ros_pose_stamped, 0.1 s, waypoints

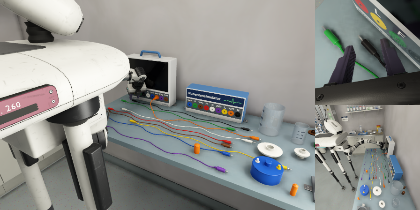R 854 290 37, 32 48 -82, 83 -56 -1, 40. Base. Camera -103 -472 535, 77 47 -42, 51 -86 -2
pose: {position: {x: 0.8543, y: 0.2904, z: 0.0369}, orientation: {x: -0.842, y: -0.447, z: -0.265, w: 0.144}}
gripper: {position: 0.0398}
base: {forward: 0.0000, left: 0.0000, turn_left: 0.000}

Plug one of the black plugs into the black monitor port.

pose: {position: {x: 0.8564, y: 0.2926, z: 0.0181}, orientation: {x: -0.843, y: -0.444, z: -0.267, w: 0.143}}
gripper: {position: 0.0358}
base: {forward: 0.0004, left: -0.0001, turn_left: 0.001}
